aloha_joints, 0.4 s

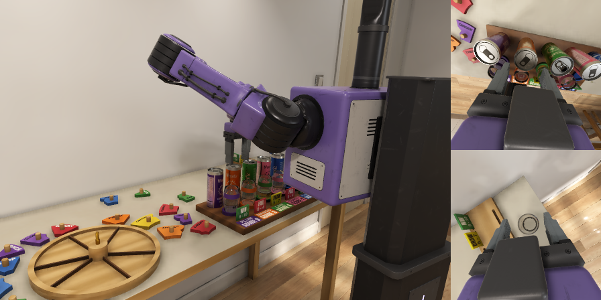R joints 98 25 48 46 -66 -43 46, 779 -320 100, 58 -9 -81, -16 -99 0, 72. L joints 126 38 57 118 88 83 -121, 420 120 172, 0 1 -100, 25 -97 -1, 66. Torso joints 678. Base. Camera -474 677 466, 84 -48 -25, -49 -87 4
[2.204, 0.659, 0.994, 2.063, 1.528, 1.456, -2.117, 0.70, 1.713, 0.431, 0.846, 0.809, -1.152, -0.753, 0.800, 0.77, 0.678, 0.000, 0.000, 0.000]

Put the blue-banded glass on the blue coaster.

[2.204, 0.660, 0.994, 2.063, 1.528, 1.456, -2.117, 0.70, 1.626, 0.395, 0.830, 0.737, -1.152, -0.680, 0.770, 0.77, 0.678, 0.000, 0.000, 0.000]
